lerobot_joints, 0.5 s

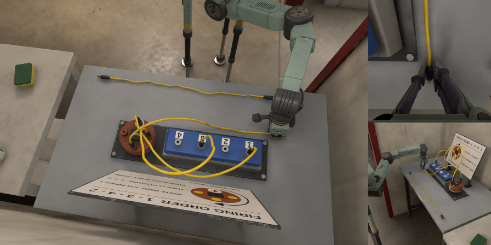R joints -49 110 87 74 81 100 76, 816 138 27, 4 16 -99, -98 21 0, 15. Torso joints 529. Base. Camera 1116 -191 922, -38 0 -93, 6 100 -2
{"j1.pos": -48.9, "j2.pos": 109.6, "j3.pos": 87.2, "j4.pos": 74.4, "j5.pos": 80.9, "j6.pos": 99.8, "j7.pos": 76.4, "grip.pos": 12, "t1.pos": 529.2, "forward.pos": 0.0, "left.pos": 0.0, "turn_left.pos": 0.0}

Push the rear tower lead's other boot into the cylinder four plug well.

{"j1.pos": -53.3, "j2.pos": 113.4, "j3.pos": 78.9, "j4.pos": 77.1, "j5.pos": 73.6, "j6.pos": 101.6, "j7.pos": 70.6, "grip.pos": 0, "t1.pos": 529.2, "forward.pos": -0.1, "left.pos": 0.0, "turn_left.pos": 0.0}
